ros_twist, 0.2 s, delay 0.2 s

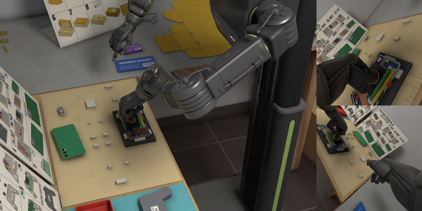R 391 -268 126, 0 0 -100, 93 37 0, 0, tips 40 75 75, 24 100 99, 4 44 89, -14 52 94, -26 59 87. L 446 -10 36, 0 0 -100, -94 35 0, 0, tips 18 -37 67, 16 -35 103, 5 -37 63, -9 -33 56, -19 -32 50. Base. Camera 749 1248 1084, -24 -75 -61, -95 31 0

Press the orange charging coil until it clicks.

right_twist: {linear: {x: 0.000, y: 0.000, z: 0.000}, angular: {x: 0.00, y: 0.00, z: 0.00}}
right_gripper: {position: 0.000}
right_thumb: {thumb_x: 0.000, thumb_y: 0.000, thumb_z: 0.000}
right_index: {index_x: -0.001, index_y: -0.009, index_z: 0.004}
right_middle: {middle_x: -0.001, middle_y: 0.006, middle_z: -0.005}
right_ring: {ring_x: -0.001, ring_y: 0.003, ring_z: -0.006}
right_little: {little_x: 0.000, little_y: 0.000, little_z: 0.000}
left_twist: {linear: {x: 0.000, y: 0.000, z: 0.000}, angular: {x: 0.00, y: 0.00, z: 0.00}}
left_gripper: {position: 0.000}
left_thumb: {thumb_x: 0.000, thumb_y: 0.000, thumb_z: 0.000}
left_index: {index_x: -0.003, index_y: -0.005, index_z: 0.002}
left_middle: {middle_x: 0.000, middle_y: 0.000, middle_z: 0.000}
left_ring: {ring_x: 0.000, ring_y: 0.000, ring_z: 0.000}
left_little: {little_x: 0.000, little_y: 0.000, little_z: 0.000}
cmd_vel: {linear: {x: 0.000, y: 0.000}, angular: {z: 0.00}}
